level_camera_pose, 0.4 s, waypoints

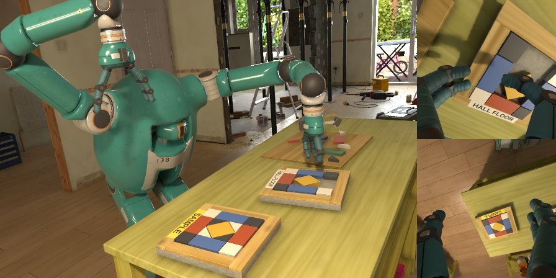R -231 142 895, 0 100 0, 77 0 64, 126, tips 0 -75 146, 12 74 147, -12 74 147. L 287 406 1023, 1 100 -1, 0 -1 -100, 42, tips 0 30 130, 12 -29 131, -12 -29 131. Base. Camera 468, -3 28 96, 99 10 0
R442535474500600500577500564126t500500500i500500500m500500500 L572601506501600499500499400042t500500500i500500500m500500500 B500500500

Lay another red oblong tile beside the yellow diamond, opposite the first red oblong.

L590601537500600500546500411042
